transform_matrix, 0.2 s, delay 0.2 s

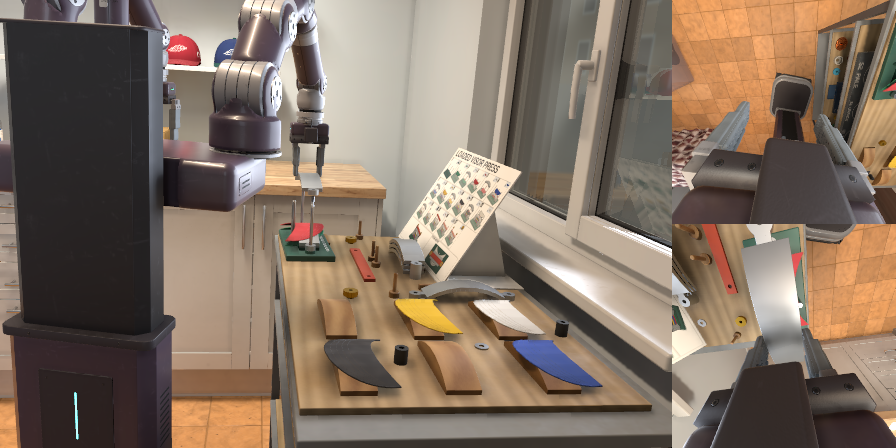R 527 -225 208, -1 0 -100, -29 96 0, 50. L 393 130 289, 0 0 -100, 0 -100 0, 94. Base. Camera -1018 -489 455, 97 11 -24, 13 -99 6
right matrix: -0.956 -0.292 -0.007 0.527 -0.292 0.957 -0.003 -0.225 0.008 -0.001 -1.000 0.208; gripper: 0.050
left matrix: 1.000 0.000 -0.002 0.393 0.000 -1.000 0.001 0.130 -0.002 -0.001 -1.000 0.289; gripper: 0.094
base: 0.000 0.000 0.000

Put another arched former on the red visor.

right matrix: -0.956 -0.292 -0.009 0.526 -0.292 0.956 -0.006 -0.225 0.010 -0.004 -1.000 0.197; gripper: 0.039
left matrix: 1.000 0.000 -0.001 0.393 0.000 -1.000 0.001 0.131 -0.001 -0.001 -1.000 0.289
